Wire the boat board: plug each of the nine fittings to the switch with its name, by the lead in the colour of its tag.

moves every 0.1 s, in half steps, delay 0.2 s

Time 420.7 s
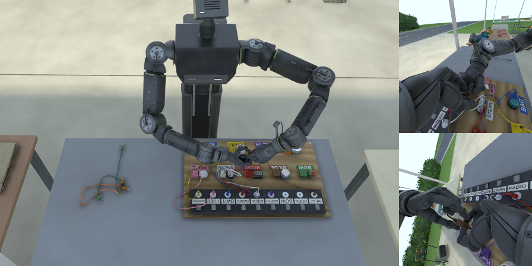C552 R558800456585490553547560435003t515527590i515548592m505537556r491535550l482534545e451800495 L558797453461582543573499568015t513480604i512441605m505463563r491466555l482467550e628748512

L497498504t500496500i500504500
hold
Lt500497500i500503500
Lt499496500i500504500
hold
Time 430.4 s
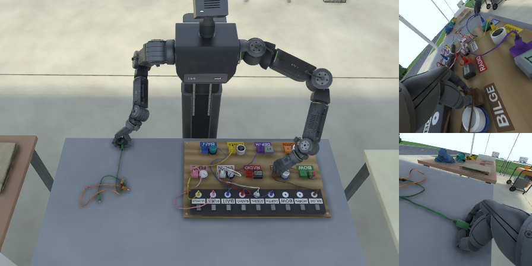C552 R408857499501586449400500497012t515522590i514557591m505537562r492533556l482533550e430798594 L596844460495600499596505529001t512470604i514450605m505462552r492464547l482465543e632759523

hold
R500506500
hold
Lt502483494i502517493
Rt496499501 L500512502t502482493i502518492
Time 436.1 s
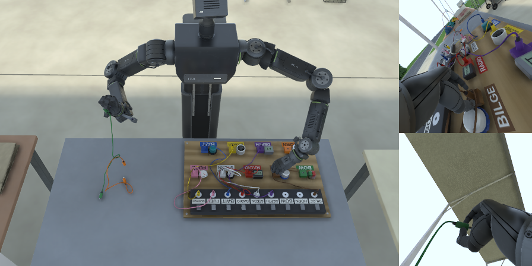C552 R411748467469462413510408537003t515526590i516546592m506538553r492536547l482535543e400792567 L595843460496600500596504529015t513480604i513441605m505463562r492466556l482467550e632759524

R497394493481492521500
R499398496484492519500
R499402496485494515500
R499402496487494514500
R498402498487494514500
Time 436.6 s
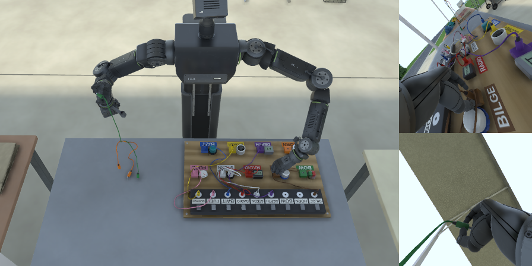C552 R411721464484442420525420554003t515526590i516546592m506538553r492536547l482535543e391783556 L595843460496600500596504529015t513480604i513441605m505463562r492466556l482467550e632759524

R498402500487494512500
R498402500490494510500
R500406500492496509500 Lt499502501
R502412502
R502428502495498503500
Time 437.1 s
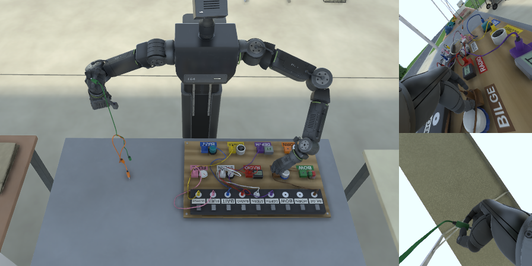C552 R411702463493434425529427562003t515526590i516546592m506538553r492536547l482535543e386774548 L595843460496600500596504529015t512480604i513441605m505463562r492466556l482467550e632759524

R501446504e489468483
R501464504e491474492
R501478504500500500500
hold
Rt500502499i501494497 Lt499503500
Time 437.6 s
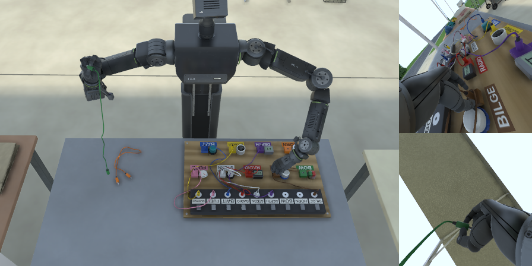C552 R411689463496432427530430564003t515526590i516546592m506538553r492536547l482535543e383767543 L595843460496600500596504529015t512480605i513441605m505463562r492466556l482467550e632758524

Rt500500499i501496498
Rm500499502r500499501l501499501
Rr500499502l501499502
Rm500499502
hold
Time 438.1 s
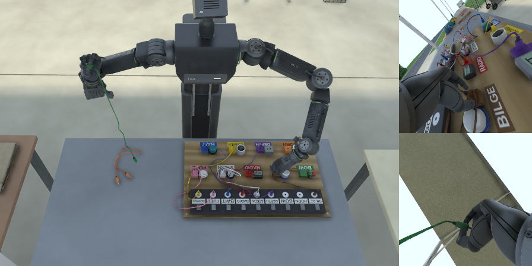C552 R411687463496432427530429564004t515525590i516546592m506538553r492536548l482535543e383766543 L595843460496600500596504529015t512480605i513441605m505463562r492466556l482467550e632758524

hold
Lt499502499
R503498505
hold
hold
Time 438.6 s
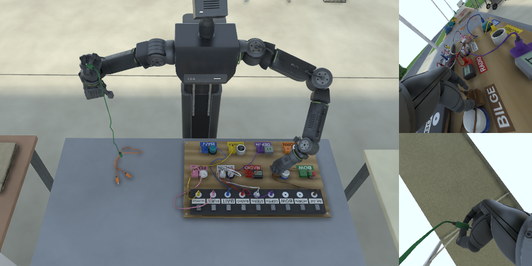C552 R411687463496432427530429564004t515525590i516546592m506537555r492535549l482534545e383766543 L595843460496600500596504529015t512480605i513441605m505463562r492466556l482467550e632758524

Lt500502501
hold
hold
hold
hold
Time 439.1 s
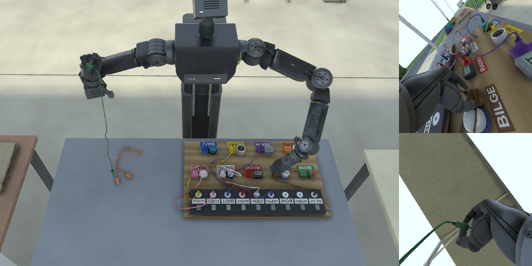C552 R411687463496432427530429564004t515525590i516546592m506537555r492535549l482534545e383766543 L595843460496600500596504529015t512480604i513441605m505463562r492466556l482467550e632758524

hold
hold
hold
hold
hold
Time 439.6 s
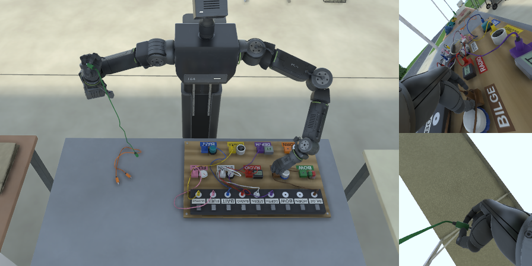C552 R411687463496432427530429564004t515525590i516546592m506537555r492535549l482534545e383766543 L595843460496600500596504529015t512480604i513441605m505463562r492466556l482467550e632758524

hold
Lt500502501
hold
hold
hold
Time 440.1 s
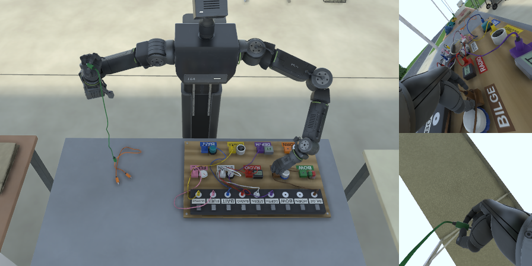C552 R411687463496432427530429564004t515525590i516546592m506537555r492535549l482534545e383766543 L595843460496600500596504529015t512480604i513441605m505463562r492466556l482467550e632758524

Lt500502500
hold
hold
hold
hold
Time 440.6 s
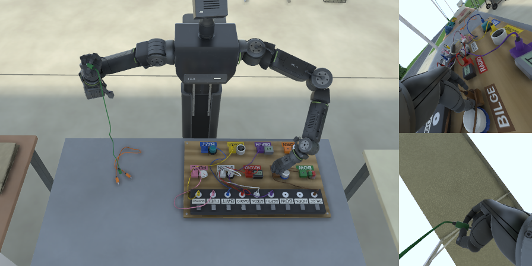C552 R411687463496432427530429564004t515525590i516546592m506537555r492535549l482534545e383766543 L595843460496600500596504529015t513480605i513441605m505463562r492466556l482467550e632758524

hold
hold
hold
hold
Re504512493
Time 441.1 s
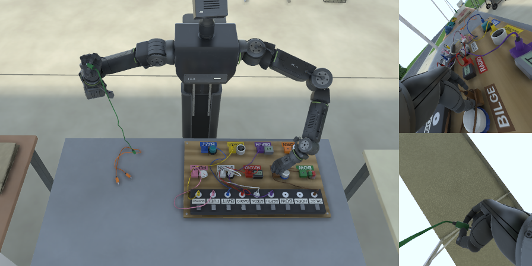C552 R411687463496432427530429564004t515525590i516546592m506537555r492535549l482534545e383766543 L595843460496600500596504529015t513480605i513441605m505463562r492466556l482467550e632758524

Re509524488
R502498500e512532480
R509498496e508518481
R514500491t501501500i501495497m500500501
R521500486 Lt499502500
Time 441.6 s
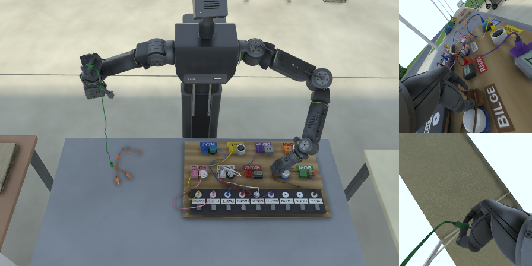C552 R411687463496432427530429564004t515525590i516546592m506537555r492535549l482534545e384769542 L595843460496600500596504529015t513480605i513441605m505463562r492466556l482467550e632758524

R526502481
R529504478
R532508474
R534512472
R536518473
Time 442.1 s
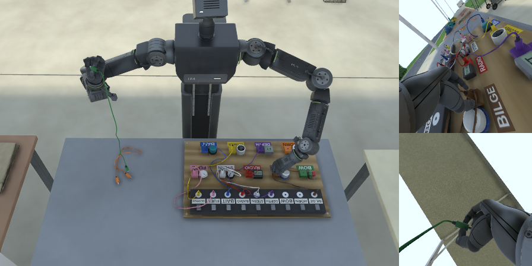C552 R415688460496432427530430564004t516525590i517546592m506537556r492535549l482534545e384768538 L595843460496600500596504529015t513480605i513441605m505463562r492466556l482467550e632758524

R537524471i500495497 Lt499502500
R537530471
R537536471t500502499m500500499
R537544471t500501499 L500498502
R534558472 L500488502
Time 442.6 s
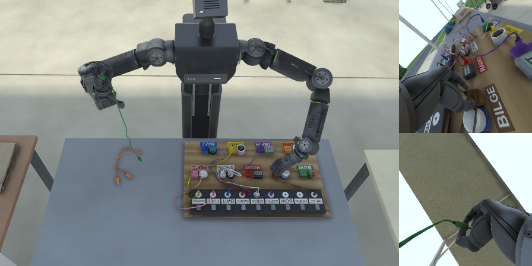C552 R422692454496432427530430564004t516525591i516546592m506537556r492535549l482534545e384765533 L595843460496600500596504529015t513480604i513441605m505463562r492466556l482467550e632758524

R534578472t499501499m500500501 L496472499
R536604473i501496498 L487442495t500501500
R542628476500500502500 L471414490t501499500
R549642480496504509500t500502499i501495497 L446388485
R559644484494508519500t500503499m500500499 L423374478
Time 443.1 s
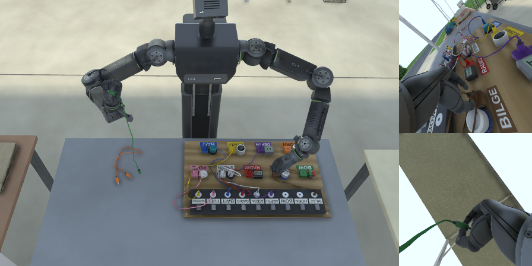C552 R429704448496432427530430564004t515525590i516546592m506537556r492535549l482534545e388773527 L595839460496600500596504529017t512482604i513441605m505463562r492466556l482467550e633757525

R568636488491512525500t500504499i501494497m500500498r499501499l500501499 L402368471t500499500e495464474
R574628489492512527500t500504498i501493496r499501498 L387372466e487466456
R582618491495508525500t500505498m500500498 L375378463e478466440
R585608493497506522500m500501498l500500499 L369386464500498502500e470468430
R587598494501502516500r500500499 L364392465502492502500e463464423
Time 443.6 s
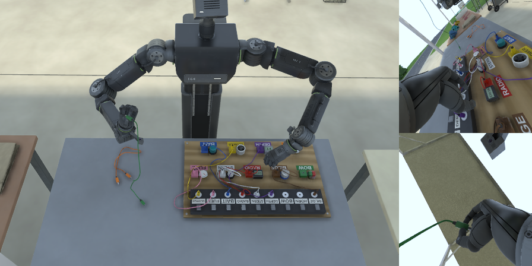C552 R441732444499428430541436565003t515525591i516546592m506537555r491536549l482535544e395784525 L580816455496600499596504529016t513480604i513441605m505463562r492466556l482467550e633750523

R587590496506498511500 L366400466503484505500
R580578496509494506500e539536482 L376412470507468508500
R574566499512492501500e534528483 L389424473512452511500
R567554500513490495500 L399434475519442514500
R566550499516488491500 L403440476527436518500
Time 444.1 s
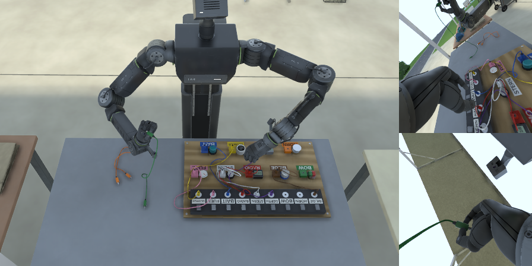C552 R457752442505429430548440564004t515525591i516546592m506538553r491536547l482535543e403793522 L554796447495600501593505536015t513480604i513441605m505463562r492466556l482467550e627743509

R566548499519486488500 L403442474536434522500
R568546498524484483500 L401444473547434528500
R568544498527482477500 L401448473557442539500
R568540498530480474500 L403452474562450548500
R564536499530478472500 L411458477561462560500
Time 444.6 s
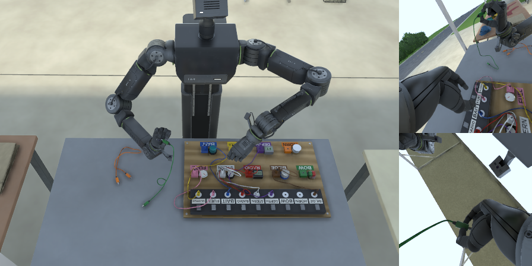C552 R471762442507437422539430560004t515525591i516546592m506538553r491536547l482535543e411799520 L534784441480597515570503571015t513480604i513441605m505463562r492466556l482467550e618736498

R559530500533478470500 L418464481555472571500e472558470
R553526499533480470500 L427472487546480581500e481586484
R549520500533480470500 L435478490537484587500e487608495
R541514498530482472500 L444486494527484587500
R535510499528484473500 L452492496519484584500
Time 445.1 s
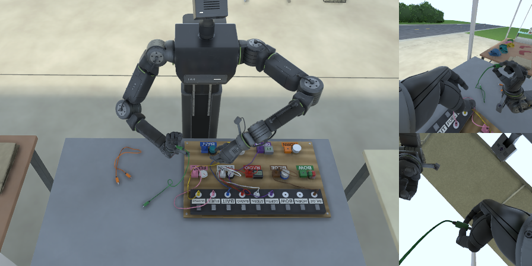C552 R483770440508454412517413547004t515525591i516546592m506538553r491536547l482535543e421807521 L515775437439569540550495586015t513480604i513441605m505463562r492466556l482467550e610743490

R527506498523486478500t500502498i501495497 L461496500512486570500
R521502498518490481500t500501499i501496498m500500501r500500501l500500501 L471500502505488554500
R515500499m500499502 L481502504501492533500e478584518
Rm500499503r500499502 L489502506
R504498501l501499501 L493500505
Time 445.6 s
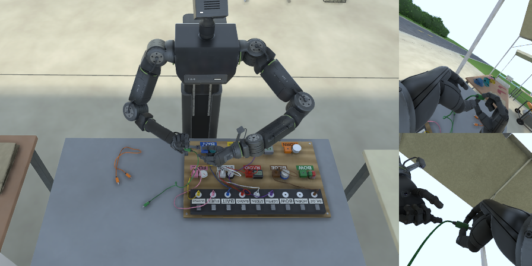C552 R490773439511469406497405531004t515525590i516546592m506538553r491536547l482535543e428811523 L505771436411524539542508590015t513480604i513441605m505463562r492466556l482467550e607766492

L497498504499498504500
hold
hold
L499498504
hold
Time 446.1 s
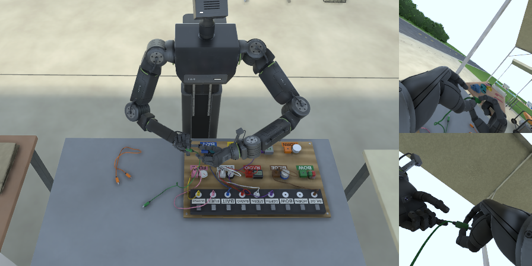C552 R491773439511471405494404528004t515525591i516546592m506537556r491535549l482534545e430811523 L503771436409517537539511591015t513480604i513441605m505463562r492466556l482467550e605773494

hold
hold
hold
R498498502 L499500504
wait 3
L491496504496504491500
L483496505494508482500
L474496507491512476500
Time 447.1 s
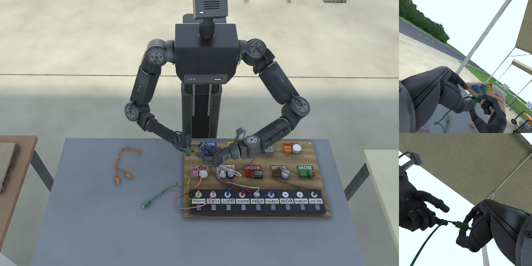C552 R491773439511471405494404529004t515525591i516546592m506537556r491535549l482534545e429811523 L503771436409517537539511591015t513480604i513441605m505463562r492466556l482467550e605773494

L470498508491510476500
L467500511492508480500
L468504514495506487500
L472504515
L479506512
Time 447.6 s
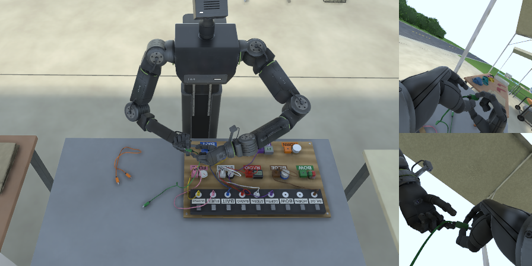C552 R491773439511471405494404529004t515525591i516546592m506537556r491535549l482534545e429811523 L498772438414531542546510588015t513480604i513441605m505463562r492466556l482467550e603766489

L486504509
L490502508
hold
hold
hold
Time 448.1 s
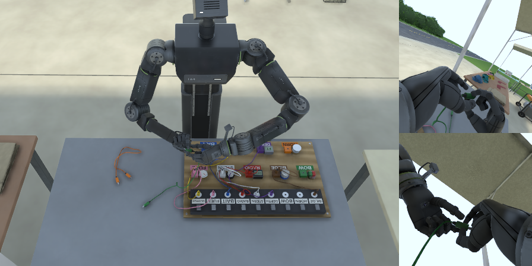C552 R491773439511471405494404529004t515525591i516546592m506537556r491535549l482534545e429811523 L494773439416533542548509587015t513480604i513441605m505463562r492466556l482467550e601764487

hold
L499502504t500497500i500502500
L499504504t500495500i500504500
hold
Lt500496500i500504500
Lt500496500i500504500
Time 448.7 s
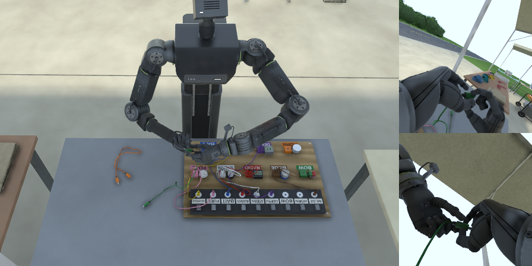C552 R491773439511471405494404528004t515525591i516546592m506537556r491535549l482534545e429811523 L494773440416533542548509587011t513477604i513443605m505463562r492466556l482467550e601765487

Lt500496500i500504500
Lt500496500i500505500
Lt500496500i500505500
Li500505500
Lt500495499i501505499r500500499
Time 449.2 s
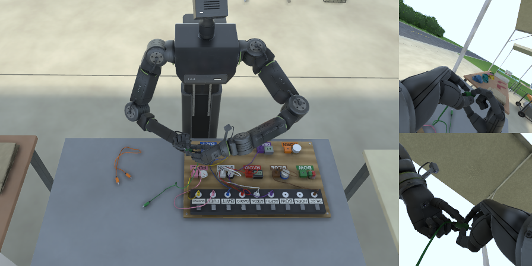C552 R491773439511471405494404528004t515525591i516546592m506537556r491535549l482534545e429811523 L494774440416533542548509587004t513472605i513449606m505463562r492466556l482467550e601765487

Lt501489497i502510497m500500498r500500498l500500498
Lt501486495i502513495m500500497
Lr500500497l501500498
Lm500500497l501500498
Lr500500498
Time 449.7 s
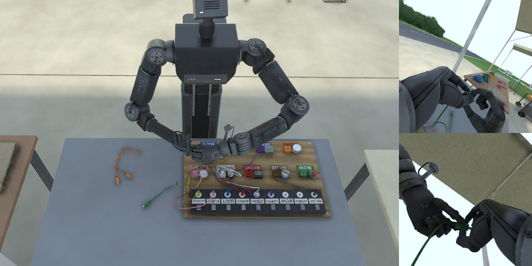C552 R491773439511471405494404528004t515525591i516546592m506537556r491535549l482534545e429811523 L494774440416533542548509587001t513471605i513451606m505463561r492466554l482467548e601765487

Li502513496m500500497r500500498l500500498
Lt501486496r500500498l500500498
Li502513495m500500497r500500498
Lr500500498l500500498
hold
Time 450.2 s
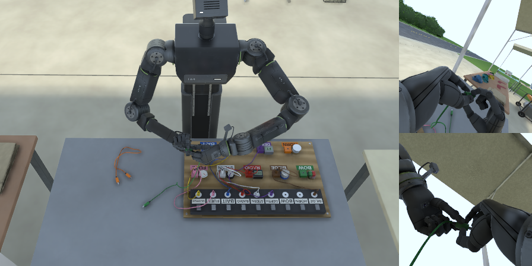C552 R491773439511471405494404529004t515525591i516546592m506537556r491535549l482534545e429811523 L494774440416533542548509587001t513471605i513451606m505463557r492466551l483467545e601765487

Li503514495m500500498r499499498l500499499
hold
hold
Li501513495m500500499
Lt500494497i499507497m500500501r500500501l500500501
